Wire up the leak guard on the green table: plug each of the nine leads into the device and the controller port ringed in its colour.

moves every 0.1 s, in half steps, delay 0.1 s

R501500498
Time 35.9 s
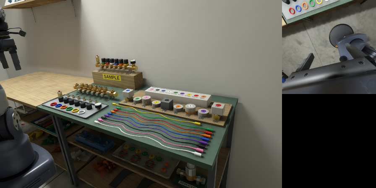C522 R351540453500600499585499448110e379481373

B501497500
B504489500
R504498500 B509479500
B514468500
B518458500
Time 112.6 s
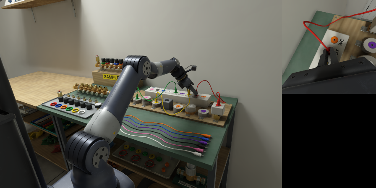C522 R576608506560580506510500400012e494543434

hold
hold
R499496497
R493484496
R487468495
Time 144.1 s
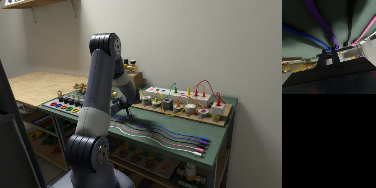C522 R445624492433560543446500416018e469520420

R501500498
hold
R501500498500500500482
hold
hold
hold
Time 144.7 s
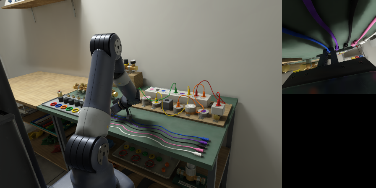C522 R445625492432560543446500416012e469520421

R501496498
R502480501
R502458501499498497500
R503436504496488491500
R504426509490480484500
R510430516489472474500
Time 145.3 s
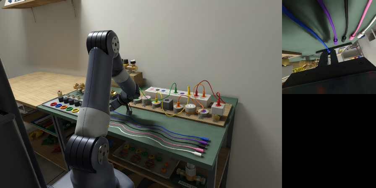C522 R445617492433563540449500414011e467516416

R513436522487464469500
R516446526487462464500
R519458528488464462500
R521464529492464462500
R520468531495462461500
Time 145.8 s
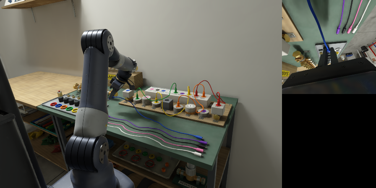C522 R448602498444582515475501403011e463516417

R520472531498462461500
R521474533499462462500
R521476533503462463500
R523480534506462462500
R524482532510462463500
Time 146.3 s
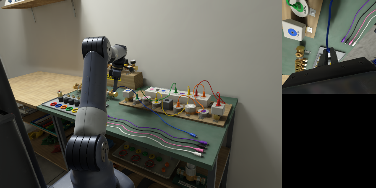C522 R454594508475597497511500401011e458523427

R524484532512462463500
R525486535514462464500
R525488535517462466500
R526490533519464467500
R526490533522464466500
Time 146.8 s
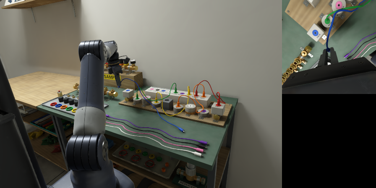C522 R461590519511599506549500413011e453525430

R525494535524462470500
R523498534526462471500
R526504533529462474500
R524512532528464476500
R520522526523474482500
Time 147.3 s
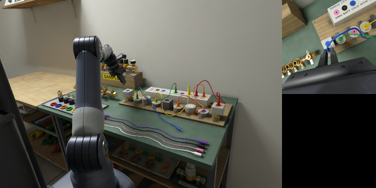C522 R467590528530590533574500432011e451520424

R513532518514484489500
R508528511509492496500
R504520505
R503512499
hold
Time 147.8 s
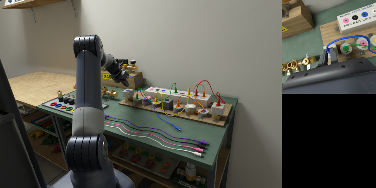C522 R470597534532580551585500447011e452520424

hold
hold
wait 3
R503504499
R504510500
R503514499
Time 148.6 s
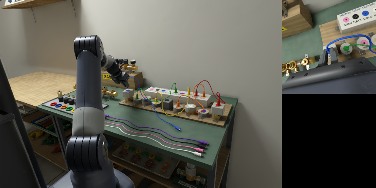C522 R471598534532580551585500447011e452521424

R501512498
R501514498
R501518498
R501522498
R501528498
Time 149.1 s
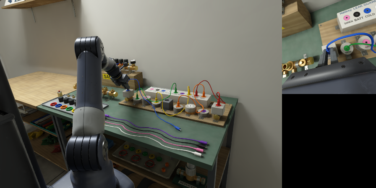C522 R471601534532580551585500447011e452521426

R503532499
R503532499
R501528498
R501526498
R501518498
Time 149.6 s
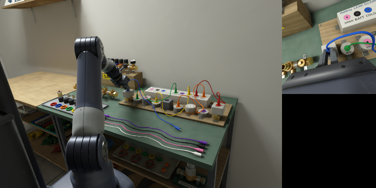C522 R471603534533578553585501447011e452522426

R502508496
R502502496
R502496496
R501496498497500501500
hold
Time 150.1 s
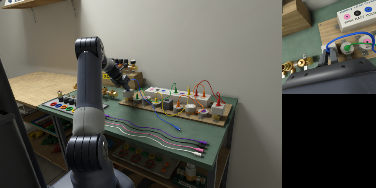C522 R471603534532580551585500447011e452522426

hold
R502496496500500500513
hold
hold
hold
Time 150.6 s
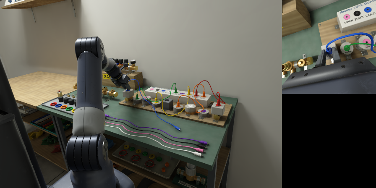C522 R471602534532580551585500447024e452522426

R499496497
R497484492
R494468486
R491444478498496504500
R491424469493492505500
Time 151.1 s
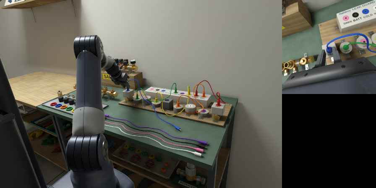C522 R470599533532580551585500447024e452520424

R498410452484486510500
R505404437473480513500
R520410421467474517500
R535430410462470517500
R550454402459468515500
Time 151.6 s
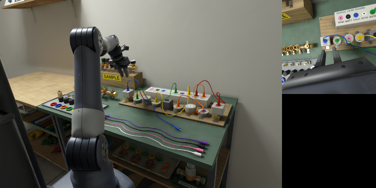C522 R472575517514592536593500463024e455513412

R558478399455468513500
R569498396454468510500
R577514393456468507500
R580528395455470504500
R583538399454470501500
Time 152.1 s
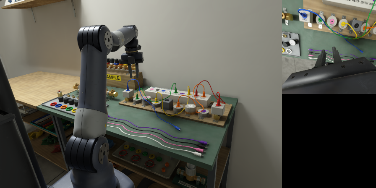C522 R489572490500600500600500492024e463512409

R583548403455470500500
R582556405456470498500
R582562409456470493500
R581568416457470492500
R581572420456470489500
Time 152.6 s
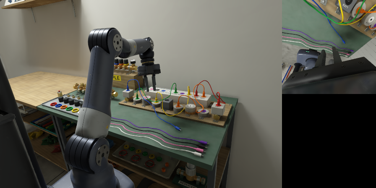C522 R511586466507592462598500520024e471515412

R578576427458470485500
R571580435457468483500
R560578448460468482500
R545570465464472482500
R531558480472478484500
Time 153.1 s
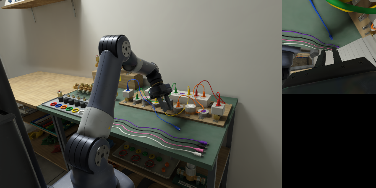C522 R529607450533570436589501546024e477522420

R516546490483486489500
R508532497494494495500
R504518497
R501510498500498500500
hold
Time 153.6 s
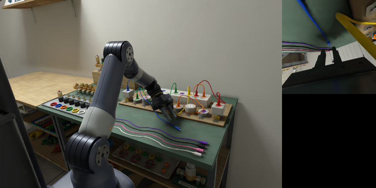C522 R532616448543560433584500554024e479528427

hold
hold
R511508483500500500494
R521520468
R523530464500498500500
R520534470
